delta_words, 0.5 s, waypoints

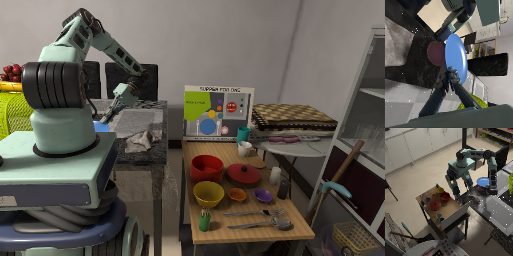R -359 385 894, -46 61 -65, -36 -79 -49, 2. Base. Camera 1248, 2 41 91, 100 -6 0

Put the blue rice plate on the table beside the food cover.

R left 87 down 26 near 28 cw 29 close 2 B500500500
